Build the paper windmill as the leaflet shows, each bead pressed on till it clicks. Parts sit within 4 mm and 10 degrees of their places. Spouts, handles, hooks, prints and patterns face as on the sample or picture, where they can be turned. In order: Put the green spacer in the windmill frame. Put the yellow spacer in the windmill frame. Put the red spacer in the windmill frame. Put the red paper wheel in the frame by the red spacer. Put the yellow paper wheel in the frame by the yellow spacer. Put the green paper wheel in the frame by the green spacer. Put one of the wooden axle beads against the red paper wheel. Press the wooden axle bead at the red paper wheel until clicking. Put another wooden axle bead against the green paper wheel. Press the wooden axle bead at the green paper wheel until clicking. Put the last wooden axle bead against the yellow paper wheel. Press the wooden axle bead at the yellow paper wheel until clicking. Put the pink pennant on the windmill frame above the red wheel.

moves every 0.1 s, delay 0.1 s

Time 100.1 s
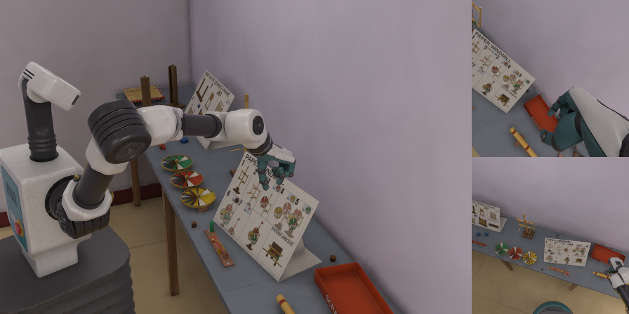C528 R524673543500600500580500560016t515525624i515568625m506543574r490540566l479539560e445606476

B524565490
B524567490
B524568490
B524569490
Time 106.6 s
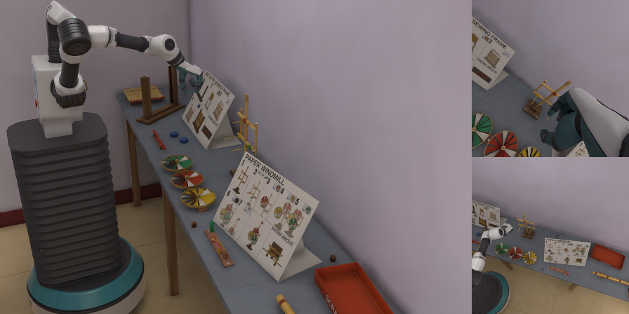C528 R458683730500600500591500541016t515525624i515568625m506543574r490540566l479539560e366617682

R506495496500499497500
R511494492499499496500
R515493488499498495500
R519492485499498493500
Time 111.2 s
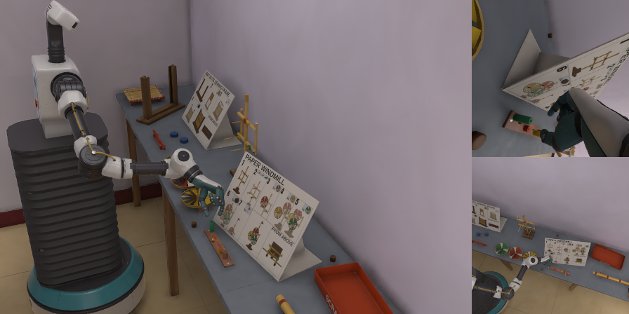C528 R481764639508571430599500512016t515525624i515568625m506543574r490540566l479539560e374722658

R497506501
hold
hold
hold
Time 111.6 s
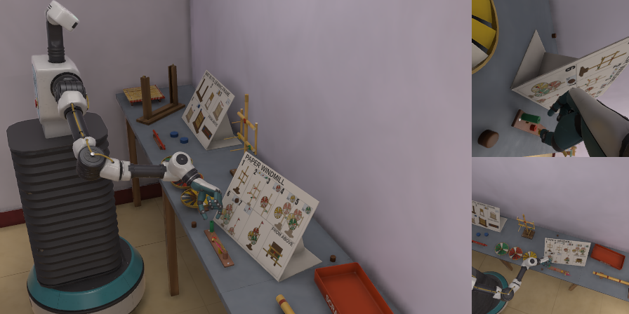C528 R480766639508571430599500512016t515525624i515568625m506543574r490540566l479539560e373723658

hold
R499501500t500502500
R499505501t501506499i501495499m500500498r500500499l500500499
R499509501t500502500i500499500m500500499r500499500l501500500
R499511501t501505499i501495499m500500499r500500499l500500499
R498510501t500499500i500502500m500500501r500500501l500500501
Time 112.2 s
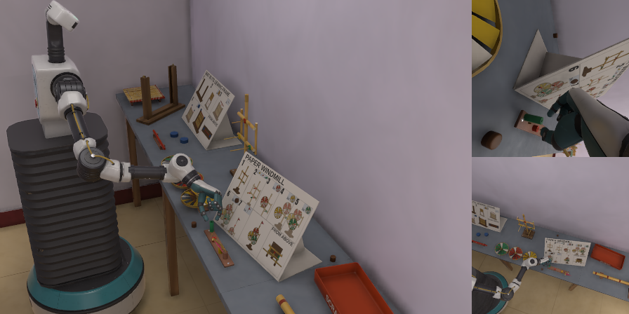C528 R480769639508571430599500512011t515529624i516565625m506544573r490540565l479539559e373725659

R498507501t500504499i500497499m499500500r500500499l500500499
R499503500t500499501i500501501m500500501r500500501l500500501
Rt500504500i500496500m500500499r500500499l500500499
Rt501507498i501492498m501500497r500500497l501500497
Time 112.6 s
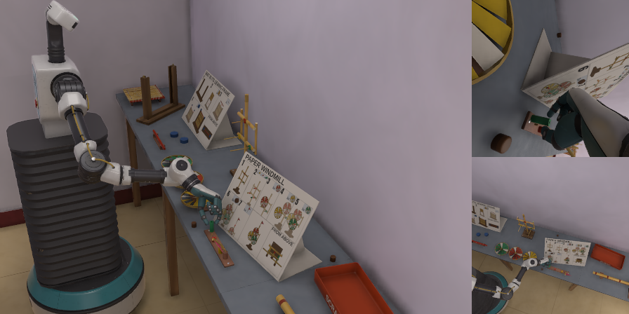C528 R480773639508571430599500512008t515531623i516564624m506543573r490540565l479539559e372729662

Rt500501500i499500500m500500501r500501500l501500500
Rt500503500i500498500m500500501r500501500l501500500
Rt500506499i500495499m500500498r500501498l500501499
Rt500509498i501491498l500500497
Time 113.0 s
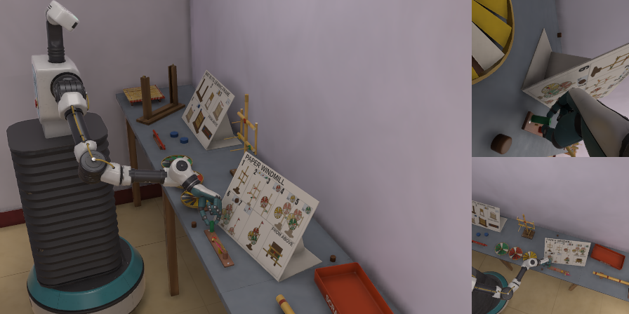C528 R480773639508571430599500512005t516533623i516563624m506543573r490541565l479539558e372729662

Rt501509497i501491497
Ri501492498m500500497r500500497l501500498
Rt501509498m500500497l501501498
Rm500500497r500500497l501501498
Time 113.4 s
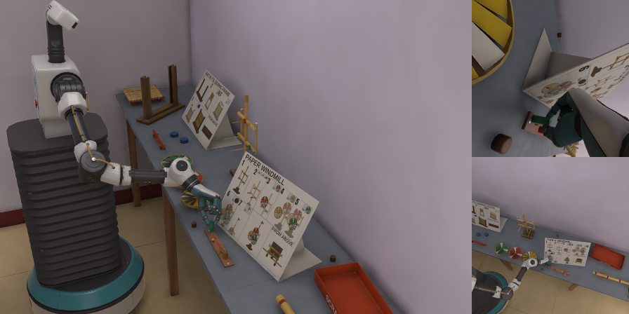C528 R480773639508571430599500512001t515536623i516560624m507544570r490541562l479539555e372729662

Rm500500497r500501497l500500498
Rt501510497i502491497m500500497l500500498
hold
Rm500501498r499501498l500501499
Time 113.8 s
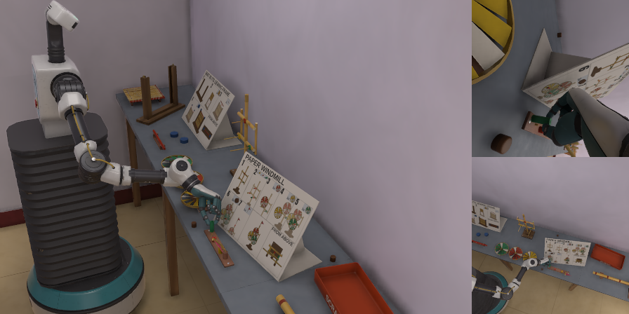C528 R480773639508571430599500512001t515536624i516560625m507544566r490542558l479540553e372729662

hold
hold
R499490501m500501499r500501499l500501499
R499481503
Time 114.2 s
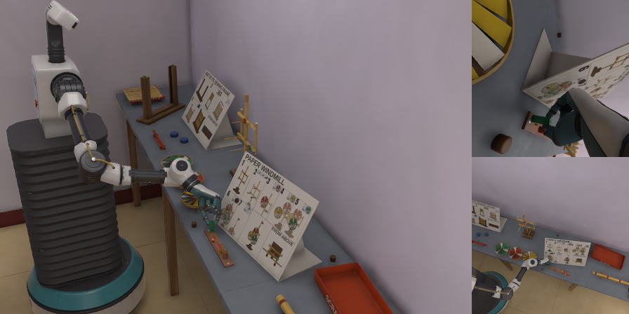C528 R480773639508571430599500512002t515536624i516560625m507545564r490542557l479541552e372729662

R500469511
R502463522
R503461539
R503465552503502498500
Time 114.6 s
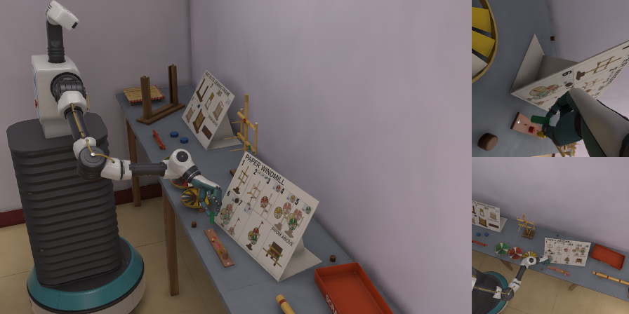C528 R480763643508571430599500512002t515536624i517560625m507545563r490543556l478542551e373723658

R502473550509506494500
R500481539514509489500
R498486530517511486500
R497489526519512485500
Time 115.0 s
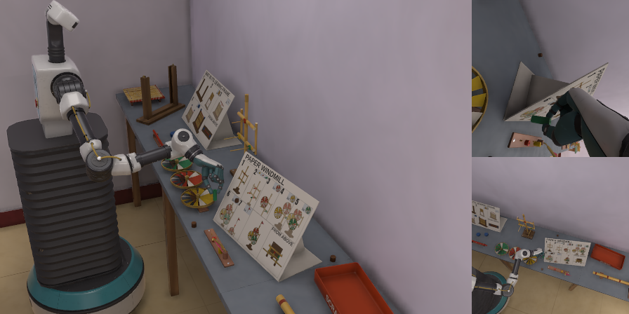C528 R482752662510577437599491505002t515536624i517560625m507545563r490543556l478542551e378730665

R497490525519512486500
R496490526519512486500
R495490526519512486500
R495491526518512486500
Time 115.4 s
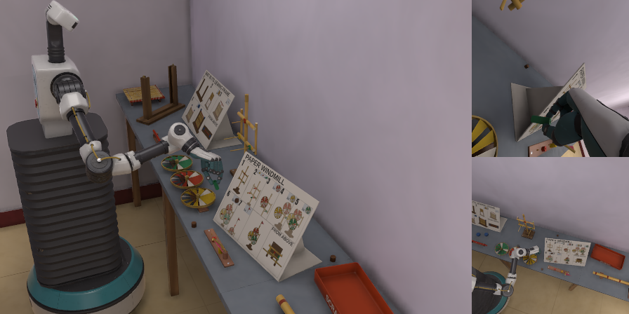C528 R481749673518588457595472483002t515536624i517560625m507545563r490543556l478542551e377732666

R494492525518512486500t502510497
R494492526519512485500
R493492526519512485500
R493493526519511485500
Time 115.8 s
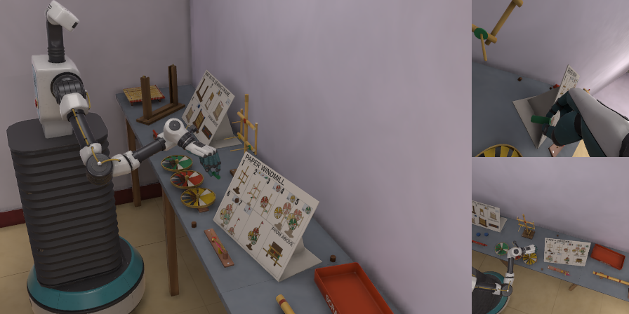C528 R480746683531592476583461459002t516536624i517560625m507545563r490543556l478542551e376737670

R492493526518511486500
R492494526518512486500
R492494526519512486500
R492495526519512486500
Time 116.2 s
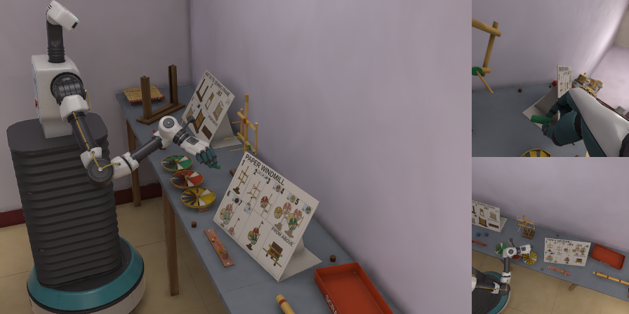C528 R478744694548588493566459437002t516536624i517560625m507545563r490543556l478542551e374745679

R493495526518512486500
R496495527518511486500
R504496527516510487500
R513496525514509489500
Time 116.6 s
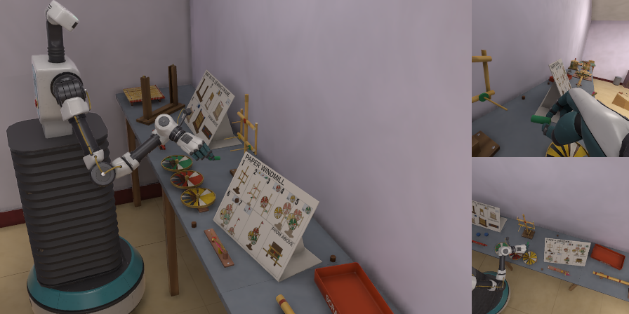C528 R476742705564577505546467418002t516536624i517560625m507545563r490543556l478542551e371755694

R518497520509505493500
R517498512504502497500
R510499505
R503498502
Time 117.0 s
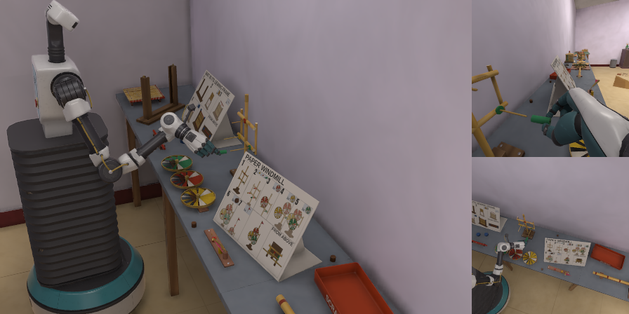C528 R483741713572568510536474410002t516536624i517560625m507545563r490543556l478542551e375758709

hold
hold
hold
R500499501500501499500
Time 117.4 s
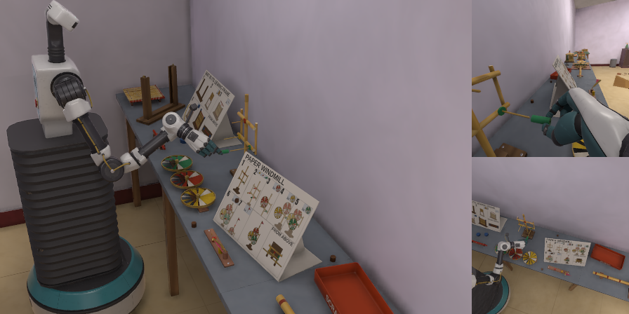C528 R484741714573568510536475410002t516536624i517560625m507545563r490543556l478542551e376758710

R501500502500502499500
R502499503500502499500
R502498502
R503498502500501499500
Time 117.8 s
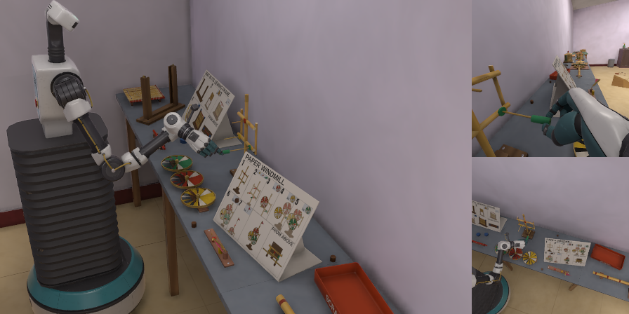C528 R485742714573567508534474409002t516536624i517560625m507545563r490543556l478542551e376758711

R503498502
R503498503
R503498502t503510497
R502498502
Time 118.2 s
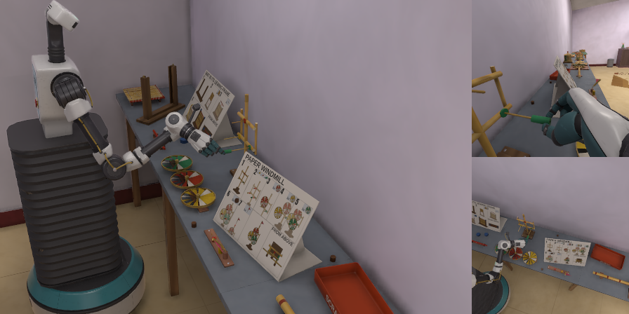C528 R487742715574567508533474409002t516536624i517560625m507545563r490543556l478542551e377758713

R500498501
hold
hold
hold
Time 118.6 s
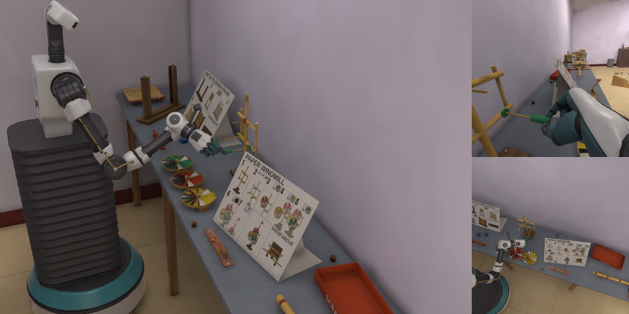C528 R487742715574567508533474409002t517536624i517560625m507545563r490543556l478542551e378758714

R504498503
R511498505
R519498509
R525498511
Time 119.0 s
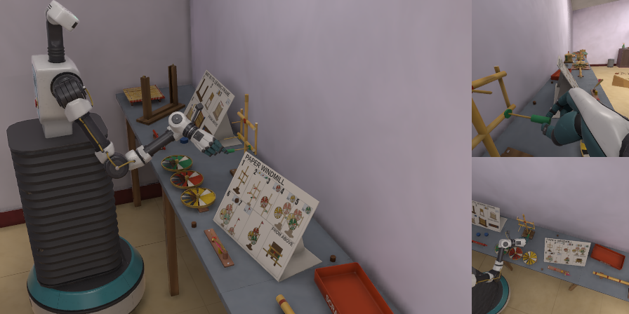C528 R491742716574567507533474409002t517536624i517560625m507545563r490543556l478542551e380757715

R528498513t500510496i500491497
R527498512
R522498510
R515498508t501508498i501493498
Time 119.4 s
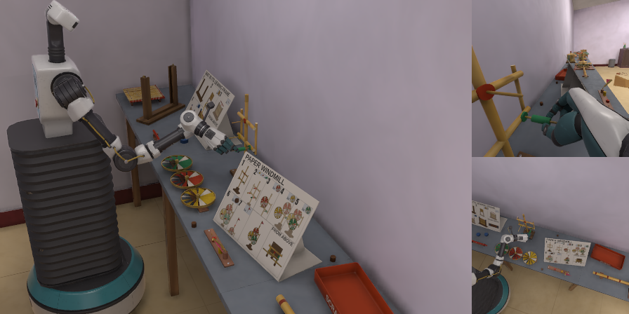C528 R502742721574567507533474409002t516536623i516560624m507545563r490543556l478542551e387753723

R507497504t500503500i500498500
Rt500499500i500501500
Rt501497500i500503500
Rt501495500i500505500
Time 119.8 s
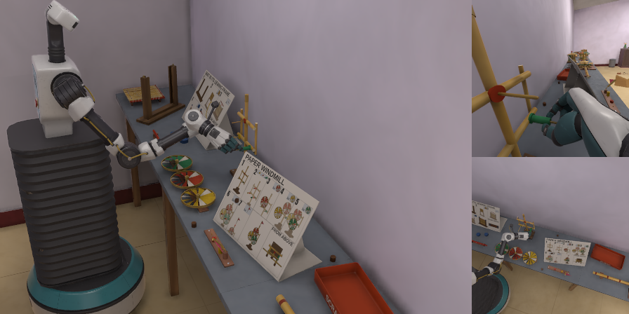C528 R505741722574567507533474409004t516535624i516561625m507545563r490543556l478542551e391751725

Rt500491500i500507500m500498503r500498503l500498504
Ri500504500m500499504r500497504l500499503
Rt499495500m499499508r500499505l501498506
Rm499499507r500499503
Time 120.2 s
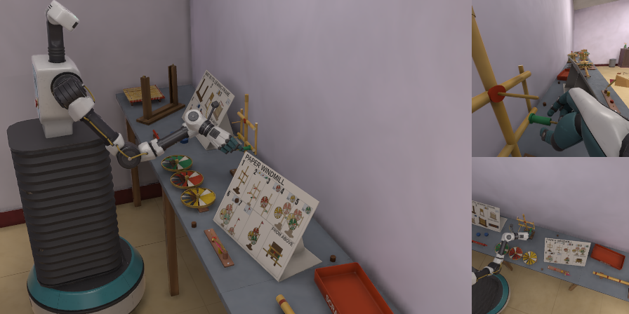C528 R505741722574567507533474409014t516526624i516567625m507544566r490541559l478540554e391751725

Ri499500501m500500506l500500503
Rm500500503r500500502l500500502
Rm500500502r500500502l500500502
Rr500500502l501499502
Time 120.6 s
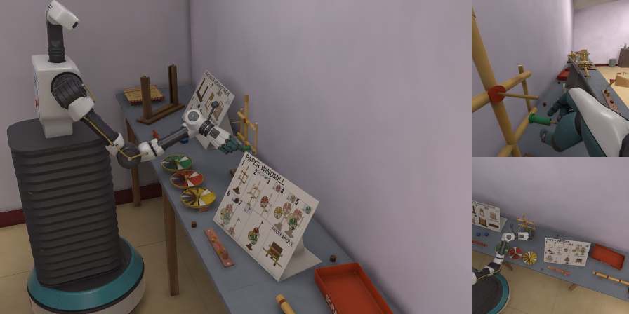C528 R505741722574567507533474409015t516525624i515568626m506543573r490541562l478540558e391751725

Rm500500501r500500502
Rr500500502
Rr500500502
hold
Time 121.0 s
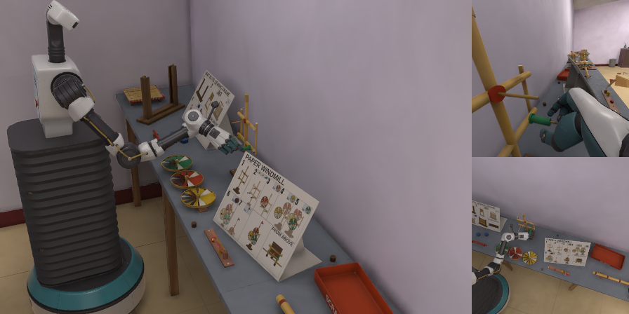C528 R505741722574567507533474409015t516525624i515568626m506543574r490540565l479539559e391751725

hold
hold
hold
hold
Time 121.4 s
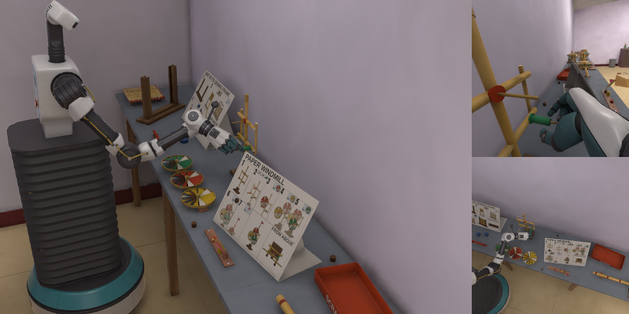C528 R505741722574567507533474409015t516525624i515568626m506543574r490540566l479539559e391751725

hold
Rr500500501
R495499500
R489499497
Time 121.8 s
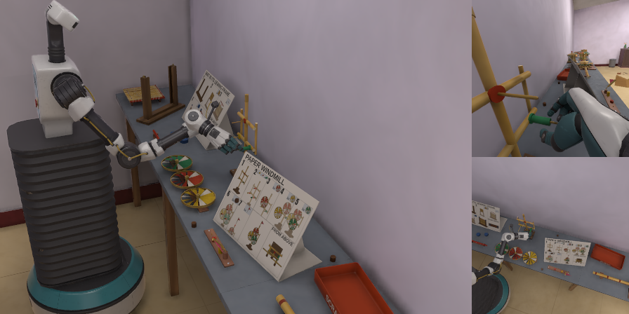C528 R505741722574567507533474409015t516525624i515568626m506543574r490540566l479539559e391751725

R480498492
R470498488
R465498485i500501499
R465498482499499501500
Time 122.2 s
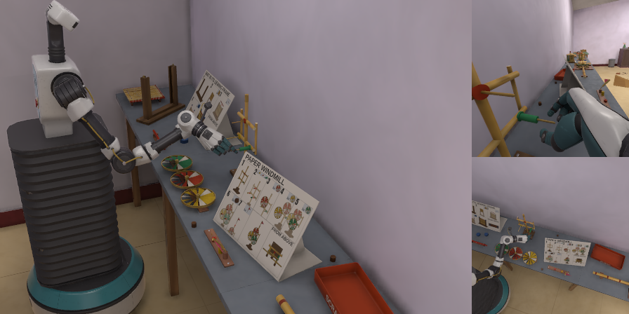C528 R496742719574567508533474409015t516525624i515568626m506543574r490540566l479539559e386754721

R472496476497497504500i500501500
R483495469493493508500
R494494465489490512500
R500495466487487515500
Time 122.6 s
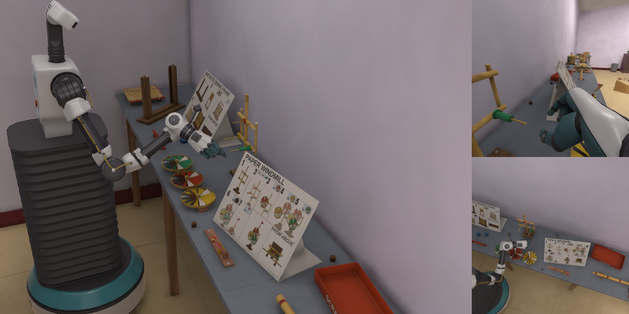C528 R487741708568573508541471413016t516525624i515569626m506543574r490540566l479539559e378756706

R503495468486486516500
R505495469486485516500
R506495468486485516500
R506496467486485516500
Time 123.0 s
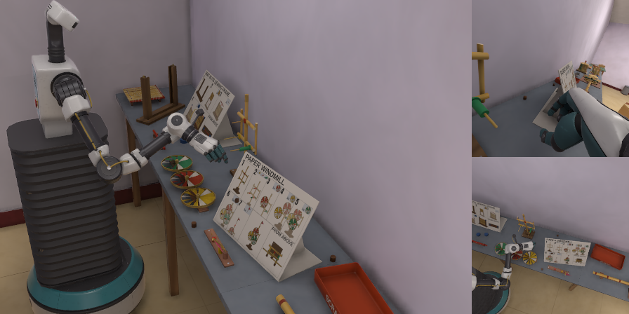C528 R488741694549587504564468430016t516525624i515569626m506543574r490540566l479539559e381745684

R506497466486485515500
R507498465486484515500
R507499463486483514500
R507501462486483513500
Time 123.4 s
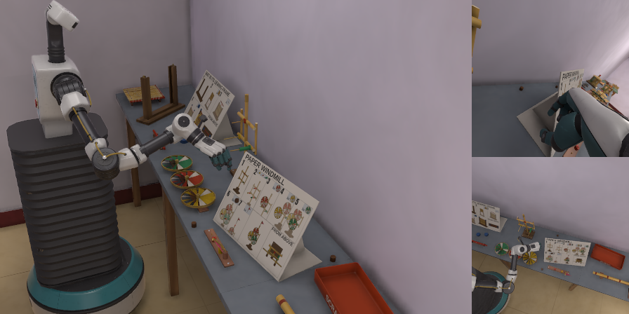C528 R490741680528596495583473452016t516525624i515569626m506543574r490540566l479539559e383730669

R506502460486483513500
R505502458486482512500
R504503456486482511500
R503505455486482509500
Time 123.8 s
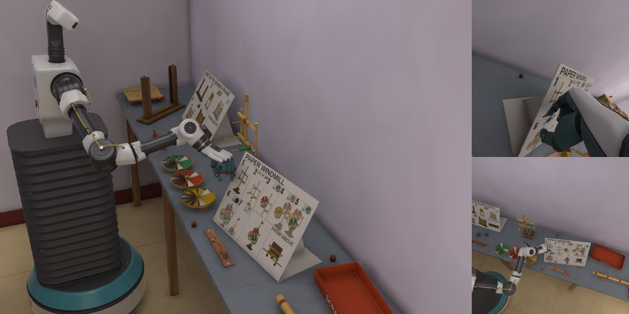C528 R492742662514597481596482479016t516525624i515569626m506543574r490540566l479539559e384718661

R502507454486483508500
R501509452485483507500
R499513450484483505500
R496517446482482503500
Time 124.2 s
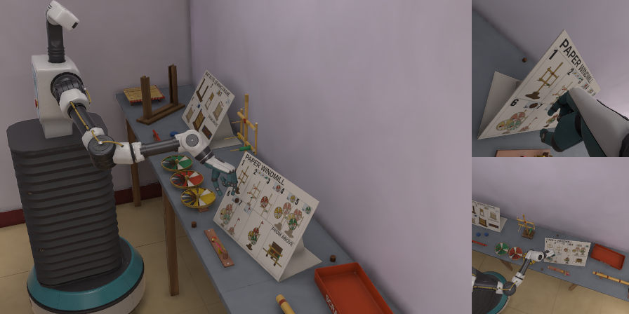C528 R493746642509593465600492505016t516525624i515569626m506543574r490540566l479539559e384713659

R493520445480483501500
R491524446479484498500
R489530451480486497500
R488535457483490496500
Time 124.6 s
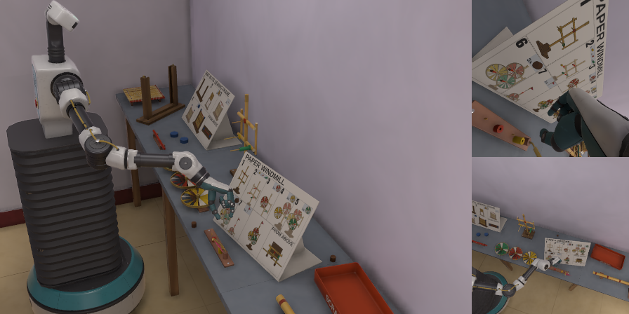C528 R491756619519581445596498529016t515525624i515569626m506543574r490540566l479539559e382711657

R489535469487494497500
R493528484493497498500
R497517496497499499500
hold
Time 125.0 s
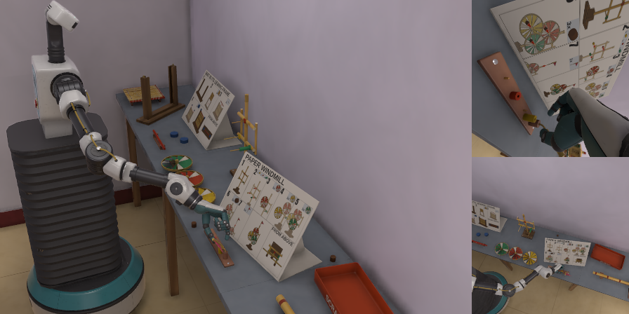C528 R488768607526572435593500537016t515525624i515569626m506543574r490540566l479539559e381718660

hold
hold
hold
hold
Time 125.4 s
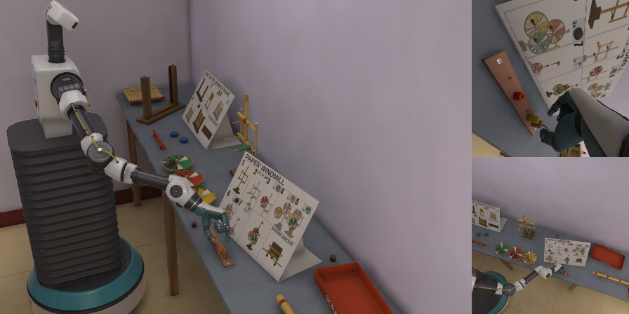C528 R489770608526571435593500537016t515525624i515569626m506543574r490540566l479539559e381720661

hold
R497497502
R496497502
R496497502
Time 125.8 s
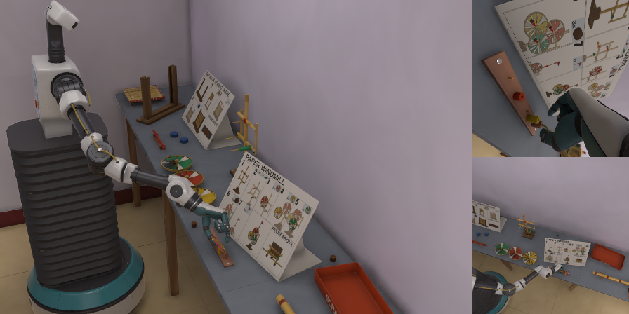C528 R488770608526571435593500537016t515525624i515569626m506543574r490540566l479539559e381720661

hold
hold
hold
hold
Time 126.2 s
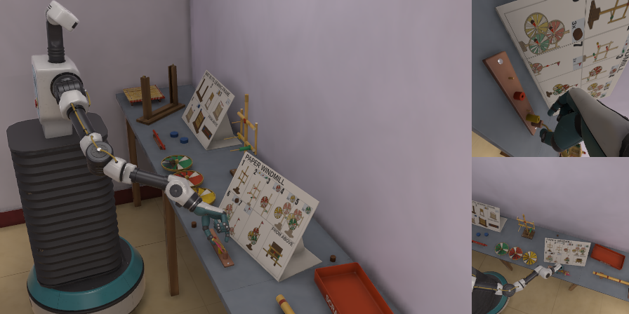C528 R488770608526571435593500537016t515525624i515569626m506543574r490540566l479539559e381719660

hold
hold
hold
Ri500498500
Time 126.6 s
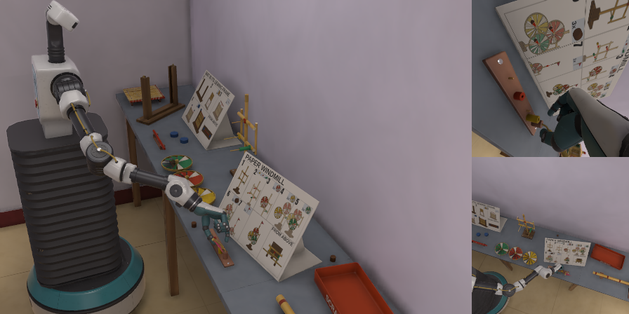C528 R488770608526571435593500537016t515525624i515569626m506543574r490540566l479539559e381719660

R498500502t500502500i501495499r500500499
R498504502t500507499i501491498m500500498r500500497l500501498
R498509502t500501500i500497499m500501500r500500499l500501500
R497512501t500504499i500495499m500500499r500500499l500500499
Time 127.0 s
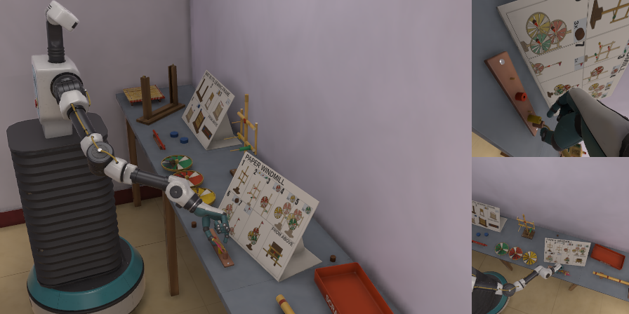C528 R488771608526571435593500537009t516529624i516563624m506543573r490540565l479539558e381720661

R498511502500500499500t500498501i500502501m500500501r500500501l500500501
R498507502t500503500i500497500m500500499r499500500l501500500
R498503502t499499501i499503501m500500501r500500501l500500501
Rt500503500i500497500
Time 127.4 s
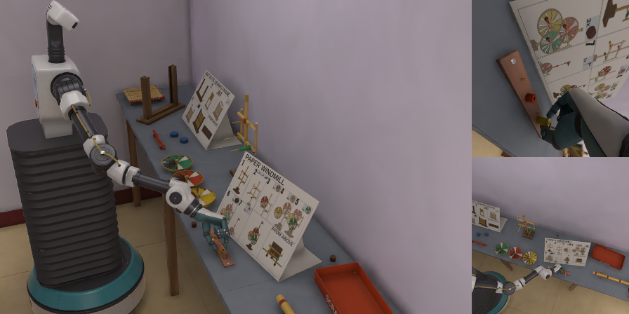C528 R488776608526571435593500537008t516530624i516562625m506543573r490540565l479539559e383723664

Rt500499501i500503501
Rt500504500i500496500
Rt500504500i500496500
Rt500502500i500498500
